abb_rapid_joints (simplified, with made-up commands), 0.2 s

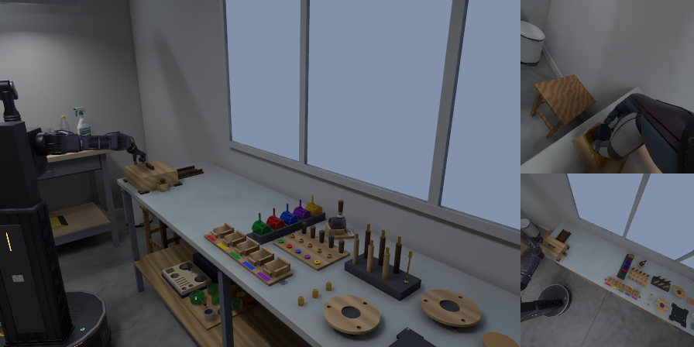R joints 77 44 -88 61 52 -59 64, 647 -354 71, 0 0 -100, 82 -57 0, 18, tips 13 18 104, 13 60 105, 6 37 59, -8 35 52, -18 34 47. Torso joints 643. Base. Camera -1639 -1030 732, 95 -3 -31, -4 -100 -2
MoveAbsJ [77.0,43.9,-87.8,60.8,51.6,-59.3,64.2], v10, fine, tool0;
g_MoveTo 17.6;
Set_thumb [12.8,18.3,104.1];
Set_index [12.5,59.5,104.9];
Set_middle [5.6,37.5,59.3];
Set_ring [-8.4,34.7,51.9];
Set_little [-17.6,33.5,47.1];
Set_torso [642.7];
Set_base [0.0,0.0,0.0];

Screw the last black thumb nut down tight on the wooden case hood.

MoveAbsJ [77.0,43.9,-87.8,60.7,51.6,-59.3,64.1], v10, fine, tool0;
g_MoveTo 14.2;
Set_thumb [-1.6,21.9,104.1];
Set_index [25.4,55.4,105.0];
Set_ring [-8.4,34.7,51.4];
Set_little [-17.6,33.6,46.8];
